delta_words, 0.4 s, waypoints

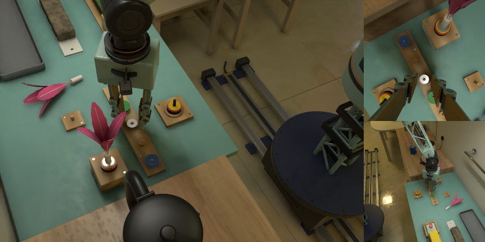R -64 784 564, 1 100 0, -99 1 13, 39. Base. Camera 829, 6 81 58, 100 -8 0

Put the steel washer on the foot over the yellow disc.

R down 2 tipaway 0 B500500500
